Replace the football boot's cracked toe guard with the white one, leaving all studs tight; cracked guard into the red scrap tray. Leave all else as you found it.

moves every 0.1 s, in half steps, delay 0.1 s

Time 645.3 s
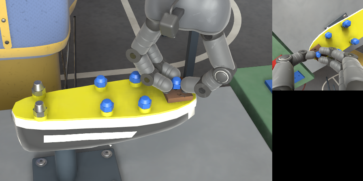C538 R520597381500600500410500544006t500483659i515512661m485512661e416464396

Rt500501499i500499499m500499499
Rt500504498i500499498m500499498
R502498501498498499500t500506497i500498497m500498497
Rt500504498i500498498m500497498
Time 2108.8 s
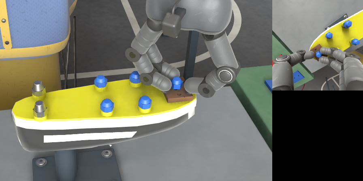C538 R521597381500600500410500543018t500478659i515519660m485519660e417464396

hold
Rm500499500
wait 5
R499498502
R499498502500502500500t500504500i500496500m500496500
Rt500505500i500495500m500495500
Ri500495500m500495500
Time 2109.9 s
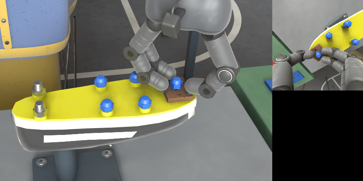C538 R521597381500600500410500544019t500479659i515520660m485520660e417464396

Rt500504500i500495500m500495500
Rt500503500i500495500m500495500
Rt500503500i500495500m500495500
Rt500499500i500495500m500495500
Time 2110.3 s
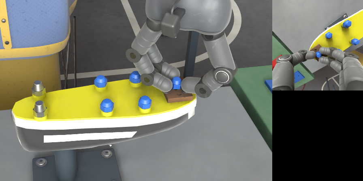C538 R521597381500600500410500544008t500484659i515513660m485514660e417464396

Ri500500499m500494500
Rt500501499i500499499m500499499
Rt500503498i500499499m500499498
R500500503500498500500t500505498i500497499m500498498
Rt500503498
R499498502t500501500i500499500m500499500
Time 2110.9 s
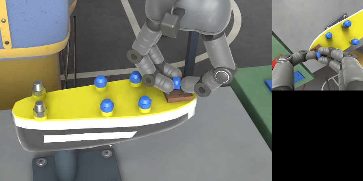C538 R521597381500600500410500543004t500485658i515511660m485512660e417464396

Rt500498500i500501500m500501500
Rt500497500i500503500m500502500
Rt500495500i500505500m500504500
Rt500495500i500505500m500505500
Ri500507500m500510500
Rm500507500
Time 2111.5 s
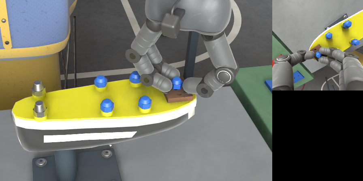C538 R520597381500600500410500543015t500479658i515516660m485516660e417464396

Rm500504500
hold
Rm500499500
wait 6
R500496503498502499500t500504500i500496500m500496500
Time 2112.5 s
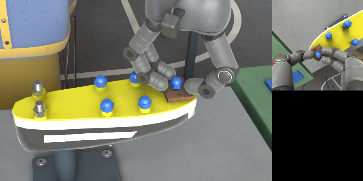C538 R520597381500600500410500543020t500478658i515520660m485520660e416464396

Rt500505500i500495500m500495500
R500498503500502500500m500495499
Rt500503500i500495500m500495499
Rt500503500i500495500m500495500
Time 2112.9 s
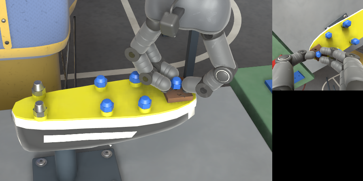C538 R521597381500600500410500544011t500482658i515516660m485516660e416464396

Rt500503500i500495500m500495500
Rt500504500i500495500m500495500
Rt500499500i500501500m500495500
Rt500500499i500499500m500499500
R500498503500498500500t500502499i500498499m500499499
Rt500504498i500496498m500498498
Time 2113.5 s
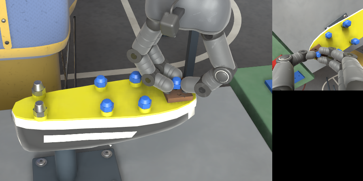C538 R521597381500600500410500544006t500484659i515512660m485511661e416464396

R502498501500498500500t500503499i500498499m500498499
Rt500500499i500499500m500499500
Rt500498500i500501500m500501500
R499498502t500497500i500503500m500502500
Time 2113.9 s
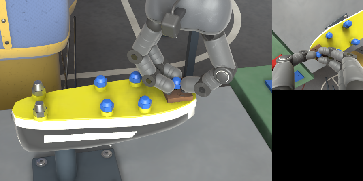C538 R521597381500600500410500543006t500483658i515512661m485512661e416464396

Rt500496500i500504500m500504500
Rt500495500i500505500m500505500
Rt500496500i500507500m500510500
Rm500507499
hold
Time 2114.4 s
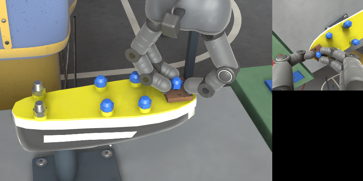C538 R521597381500600500410500543016t500479658i515517660m485517661e416464396

Rm500501500
hold
Rm500499500
Rm500499500
R500498503500502500500t500505500i500495499m500496500
Rm500495500
R500498503500502500500i500495500m500495500
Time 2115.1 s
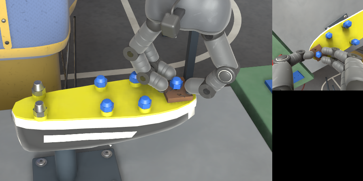C538 R521597381500600500410500544019t500479658i515520660m485520660e416464396

Rt500503500i500495500m500495500
Rt500503500i500495500m500495500
Rt500503500i500495500m500495500
Rt500504500i500499500m500495500
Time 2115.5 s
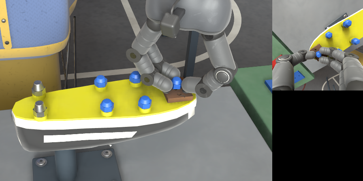C538 R521597381500600500410500544007t500484659i515513660m485513660e416464395

R499498502t500498500i500501500m500495500
Rt500500499i500499499m500499499
R499498502500498500500t500502498i500496498m500499498
Rt500504498m500498498
R500498503500498500500t500503499i500498499m500498499
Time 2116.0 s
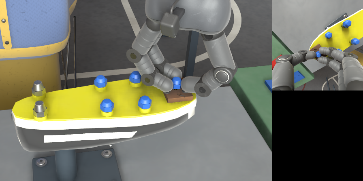C538 R521597381500600500410500544006t500484658i515512660m485511660e416464395

Rt500501500i500501500m500499500
Rt500498500i500502500m500501500
Rt500497500i500503500m500502500
R499498502t500495500i500504500m500504500
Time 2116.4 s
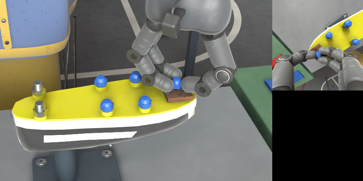C538 R521597381500600500410500543007t500483658i515513660m485512660e416464396

Rt500495500i500505500m500505500
Ri500506500m500508500
hold
hold
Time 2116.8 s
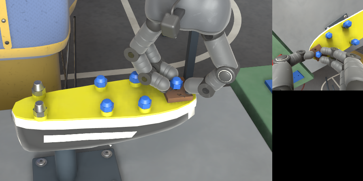C538 R521597381500600500410500543018t500478658i515519660m485518660e416464396

hold
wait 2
R500498503498502499500t500505500i500496500m500496500
Rt500506500i500495500m500495500
R499496502500502500500m500495500
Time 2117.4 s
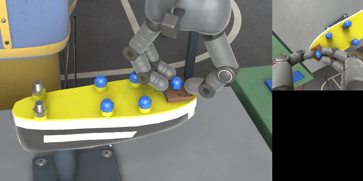C538 R521597381500600500410500543019t500479658i515520660m485520660e416464396

R500496500t500504500i500495500m500495500
Ri500495500m500495500
Rt500503500i500495500m500495500
Rt500498500i500495500m500495500
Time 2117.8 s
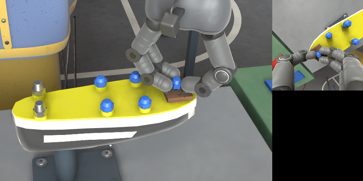C538 R521597381500600500410500544007t500485659i515514660m485514660e416464395

Ri500501500m500494500
Rt500500499i500499500m500499499
R500500503499498502500t500504499i500499499m500499498
Rt500505498i500496498m500497497
R502498501500498500500t500503499i500497499
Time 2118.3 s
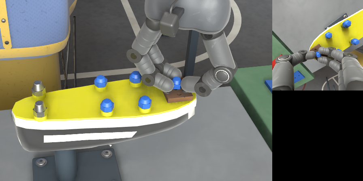C538 R520597381500600500410500544005t500484658i515512660m485512661e416464396

Rt500500499i500499500m500499500
Rt500498500i500501500m500501501
Rt500496500i500503500m500502501
Rt500495500i500504500m500504500
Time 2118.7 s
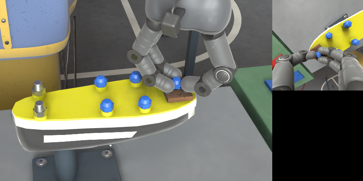C538 R521597381500600500410500543005t500484658i515511660m485512661e416464396

Rt500495500i500505500m500505500
Rt500496500i500509500m500510499
Ri500506500
Rm500504500
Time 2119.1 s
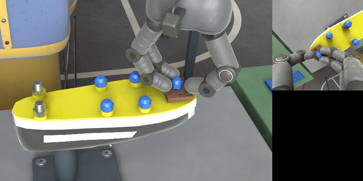C538 R521597380500600500410500543019t500478658i515519660m485519660e417464396

Rt500500501
Rm500499500
hold
R498498503
R498498503500502500500t500504500i500496500m500496500e502498501
R499498504500504500500t500505500i500495500m500495500
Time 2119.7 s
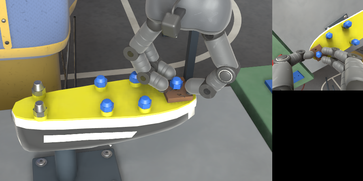C538 R521597381500600500410500543021t500478659i515521660m485521660e416464396

R500498503i500495500m500495500
Rt500504500i500495500m500495500
Rt500503500i500495500m500495500
Rt500503500i500495500m500495500
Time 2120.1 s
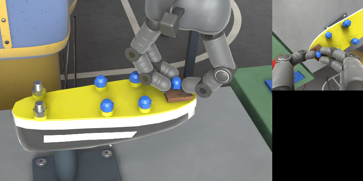C538 R521597381500600500410500545011t500483659i515515660m485516660e417463396

Rt500498500i500495500m500495500
Ri500499500m500495500
Rt500500499i500499499m500498499
R500498503500498500500t500504498i500498498
Rt500505498i500497498m500498498
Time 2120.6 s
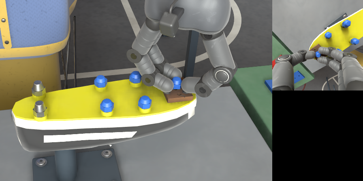C538 R520597381500600500410500544006t500482659i515511661m485511661e416463396

R502498501500498500500t500503499i500498499m500498499
Rt500500499i500499500m500499500
R499498502t500498500i500501500m500501500
Rt500496500i500503500m500502500
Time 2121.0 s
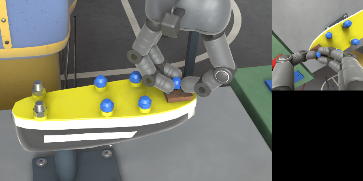C538 R521597381500600500410500543005t500484658i515511660m485511660e417463396

Rt500495500i500504500m500504500
Rt500495500i500505500m500505500
Rt500496500i500507500m500510500
Rt500499500m500507500
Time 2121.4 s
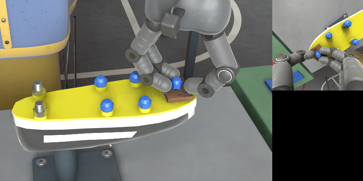C538 R520597381500600500410500543017t500478659i515517660m485517660e417463396

Rm500504500
hold
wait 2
R500498503500502500500t500506500i500496500m500495500
Ri500495500
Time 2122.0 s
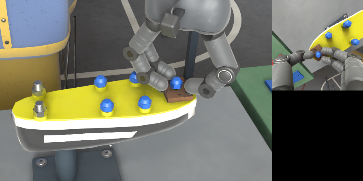C538 R520597381500600500410500544019t500479659i515520660m485520660e417464396

Rt500505500i500495500m500495500
Rt500504500i500495500m500495500
Ri500495500m500495500
Rt500498500i500495500m500495500
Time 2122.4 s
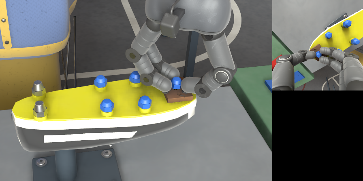C538 R521597381500600500410500544007t500484659i515513660m485513660e417464396

Ri500495500m500494500
Ri500500499m500494500
Rt500503499i500499499m500499499
Rt500505498i500498498m500499498
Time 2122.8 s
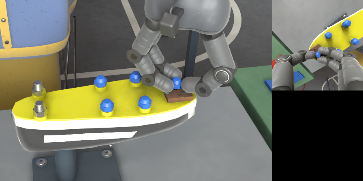C538 R520597381500600500410500544006t500482659i515512660m485510661e416464396

R502498501500498500500t500506497i500496498m500498497
Rt500503499i500498499m500498499
Rt500499500i500499500m500499500
Rt500498501i500501501m500501501
Rt500496500i500503500m500502500
Rt500496500i500504500m500503500
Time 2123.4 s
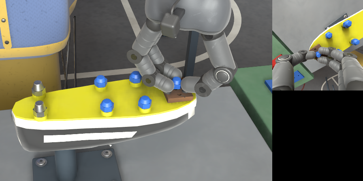C538 R521597381500600500410500543006t500483659i515512660m485511661e416464396

Rt500495500i500505500m500505500
Rt500496500i500508500m500510500
Rt500498500i500506500m500508499
Rm500505499
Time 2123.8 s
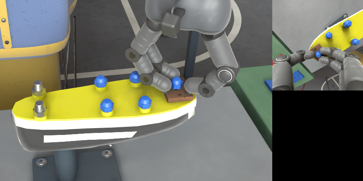C538 R521597381500600500410500543016t500478659i515517660m485516661e417464396

Ri500501500m500501500
hold
Rt500501500
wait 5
R500498500498502499500t500504500i500495500m500495500
Rt500505500
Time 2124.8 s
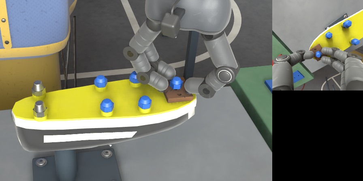C538 R521597381500600500410500543020t500478658i515521660m485521660e417464396

Ri500495500m500494500
Rt500503500i500495499m500494499
Rt500503500i500495500m500494500
Rt500503500i500495500m500495500
